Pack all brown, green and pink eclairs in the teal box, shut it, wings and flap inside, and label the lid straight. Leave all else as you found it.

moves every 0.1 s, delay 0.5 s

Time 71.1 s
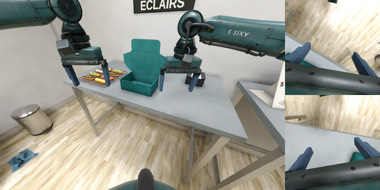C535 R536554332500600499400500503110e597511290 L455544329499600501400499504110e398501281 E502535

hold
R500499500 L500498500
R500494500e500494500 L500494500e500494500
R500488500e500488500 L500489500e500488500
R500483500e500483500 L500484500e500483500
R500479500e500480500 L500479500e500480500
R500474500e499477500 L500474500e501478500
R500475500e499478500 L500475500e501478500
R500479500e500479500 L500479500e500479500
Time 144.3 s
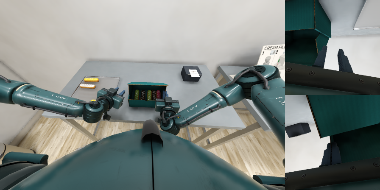C550 R534602340509517598400497509001e588549302 L472595341527546585411477540034e389539293 E504550

L502478503487516514500e513479502
L504479502487516514500e513490508
L513481502485518516500e524492520
R500500500 L525484501483520518500
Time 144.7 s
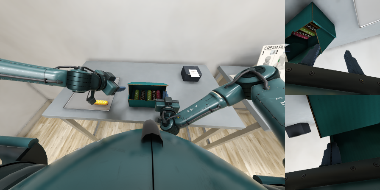C550 R534603340509517598400497509001e588549302 L472584342534569564433470568070e387517288 E504550

L540491501485519517500
L551499502487517514500
L553504502488515513500e571500532
L551505502489513512500e571504524
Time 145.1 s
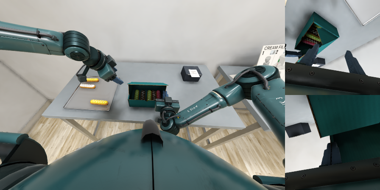C550 R534602340509517598400497509001e588549302 L473574344529586542457473586070e393506288 E504550

L542508501493509508500e557509516
L530513501496506504500e538511510
L518518499
L510520496500500501500
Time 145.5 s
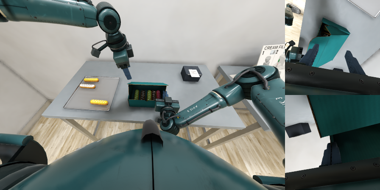C550 R534602340509517598400497509001e588549302 L489570344513598514489488599070e416502303 E504550

L505519494
L501518492
L499517491
L499517491
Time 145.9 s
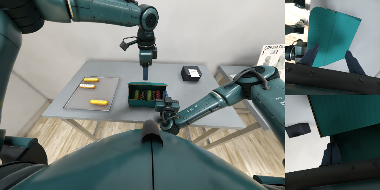C550 R534603340509517598400497509001e588549302 L508574344500600500505500600070e441505311 E504550

L500516492503500500500
L500514494507500499500e499495498
L499512499512500499500e500488495
L499510503515500500500
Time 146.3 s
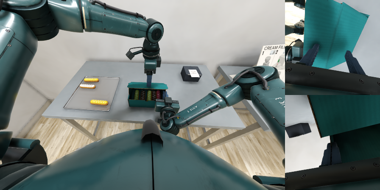C550 R534603340509517598400497509001e588549302 L511582342499600500505500600070e444509312 E504550

L500509504514500500500
L500508505511500499500
L500505504507500500500
L499505503502500500500
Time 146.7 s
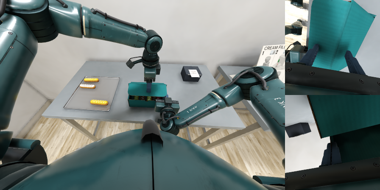C550 R534603339509516598400497509001e588549302 L511588339500600505505495600070e443509312 E504550

R499498499500500500500 L499502500497500500500
R499498499 L499498497493500501500
L499493495489500501500
L500490494486500501500
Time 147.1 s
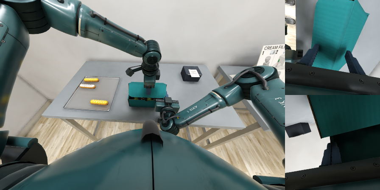C550 R534603340509516598400497509001e588549302 L511591340502597525505475597070e444504311 E504550

L500491496487500501500
R500500500 L500493498490500500500
L500496498494500500500
hold
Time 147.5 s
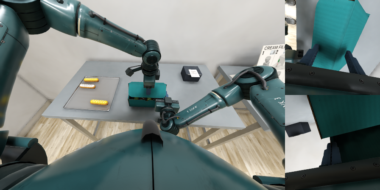C550 R534603340509515598400498509001e588549302 L510591339501598521505479598070e444505311 E504550

hold
hold
R500500500501500500511
hold
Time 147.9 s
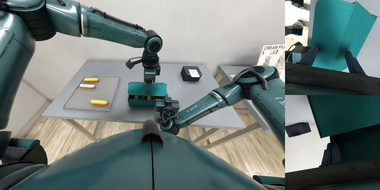C550 R534602340509516598400497510001e588549302 L510587338500600502505498600070e443509312 E504550

hold
hold
R499500494
R498499481501500500500e506515495
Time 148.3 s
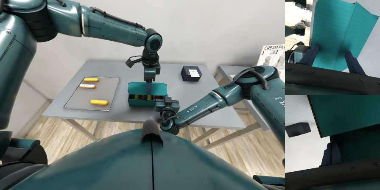C550 R534603340509516598400497509001e588549302 L510587337500600500506500600070e443509312 E504550

R503498477499498499500e518518488
R516499487491496497500e540503480
R527499500483492496500e556483470
R534500510475489495500e567467457
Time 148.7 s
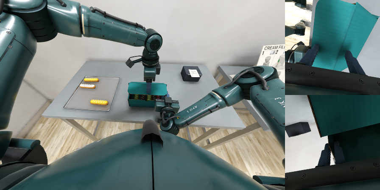C550 R534602339509515598401497510012e588549302 L510587337500600500505500600070e443509312 E504550

R532502519471488494500e557463455
R521505528471487494500e531460473
R510507533472487495500e506457494 Le500500500
R504506532476489496500e492460507
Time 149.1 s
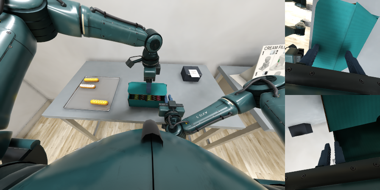C550 R538602333505524597400501505012e596554297 L510587337500600500505500600070e443509313 E504550

R501506529479491497500e480466516
R501506528480492497500e477473518
R502505527481492496500e476483518
R502505526481492496500e477498519
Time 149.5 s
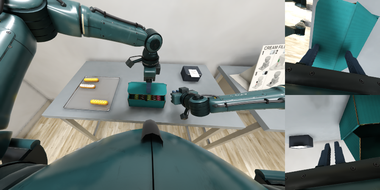C550 R550603343492562578401507485012e618538281 L510587337500600500506500600070e443510313 E504550

R501505526481492497500e477509520
R499506525481492498500e475517521
R494506522483492500500
R489507520485492502500
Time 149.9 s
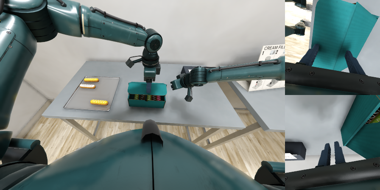C550 R551606356486583554405505469012e612523286 L510587337500600500505500600070e443509313 E504550

R488507520486492503500
R483507517487492507500
R475509513490493512500
R469510509493494514500
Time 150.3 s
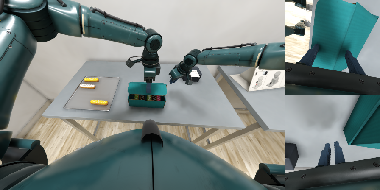C550 R551608367485595527410497457012e601526295 L510587337500600500505500600070e443510313 E504550

R463510505496496517500
R459510502498497519500
R467508500500498517500
R476506500500499512500
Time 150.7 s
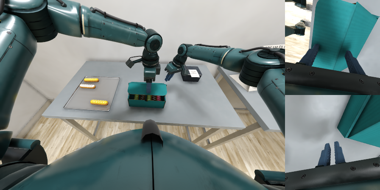C550 R544611375474596504417479449012e585537304 L510587337500600500505500600070e443509313 E504550

R488503501500500506500
hold
hold
hold
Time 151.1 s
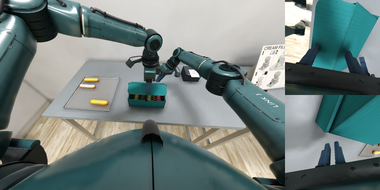C550 R527616377449586495429455445012e567550307 L510587337500600500505500600070e443510313 E504550

hold
R501500498 L499505499502501500500
R501500493500501500500 L498509498505503500500e499496498
R502501491e536494498 L499509499508503499500e499492497
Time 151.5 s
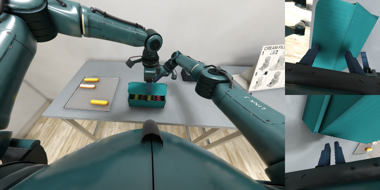C550 R522617377442582495433450445012e560554307 L510587337500600500505500600070e443510313 E504550

R502500492 L500507501511501499500
R500500496 L500506503513500499500
R500500498 L500507504513500499495
L500508507511500499500
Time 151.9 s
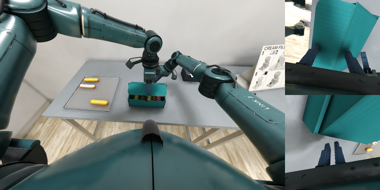C550 R522617376443582496433450445012e562554306 L510589337500600502507498600070e443509313 E504550

L500508509508500500476
L500507509508500500500
L500506508510500499487
L500506506511500499500
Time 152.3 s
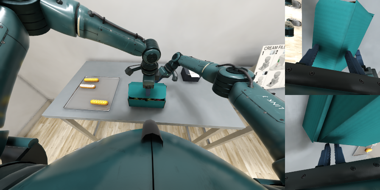C550 R523617373442582496433450446012e573552306 L510592338502598519508481598070e443506311 E504550

L500506504512500499500
L500508501512500499500e505505502
L500510497511500499500e505509504
L499512496510499500500
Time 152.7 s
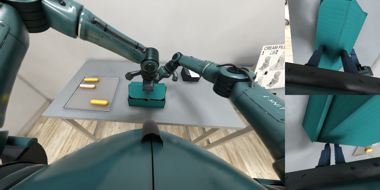C550 R523617373442582496433450446012e574552306 L510595341503594533508467594044e445504310 E504550

L499512496510499500508
L499510496
L499507497499500500500
L499504496491500501500
